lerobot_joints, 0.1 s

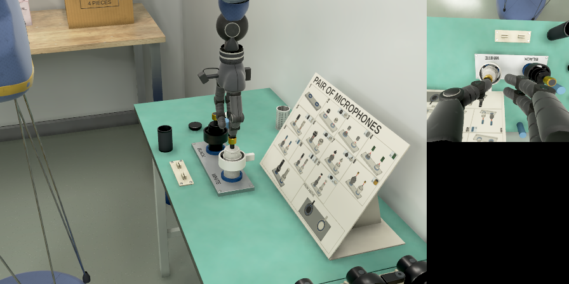R joints 101 52 -116 121 -72 -3 74, 628 -298 959, 0 0 -100, 12 99 0, 24, tips 0 -24 177, 15 23 178, -15 23 179. Torso joints 792. Base. Camera 138 -1417 1576, 32 82 -48, 93 -37 0
{"j1.pos": 101.0, "j2.pos": 51.7, "j3.pos": -115.6, "j4.pos": 120.5, "j5.pos": -72.1, "j6.pos": -2.5, "j7.pos": 73.8, "grip.pos": 16, "thumb_x.pos": 0.0, "thumb_y.pos": -23.9, "thumb_z.pos": 177.0, "index_x.pos": 15.2, "index_y.pos": 22.7, "index_z.pos": 178.1, "middle_x.pos": -15.2, "middle_y.pos": 22.6, "middle_z.pos": 178.6, "t1.pos": 792.4, "forward.pos": 0.0, "left.pos": 0.0, "turn_left.pos": 0.0}

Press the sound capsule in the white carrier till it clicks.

{"j1.pos": 100.8, "j2.pos": 51.8, "j3.pos": -115.6, "j4.pos": 120.6, "j5.pos": -72.0, "j6.pos": -2.8, "j7.pos": 73.9, "grip.pos": 16, "thumb_x.pos": 0.0, "thumb_y.pos": -24.9, "thumb_z.pos": 177.0, "index_x.pos": 15.2, "index_y.pos": 23.0, "index_z.pos": 178.2, "middle_x.pos": -15.2, "middle_y.pos": 23.5, "middle_z.pos": 178.5, "t1.pos": 792.3, "forward.pos": 0.0, "left.pos": 0.0, "turn_left.pos": 0.0}
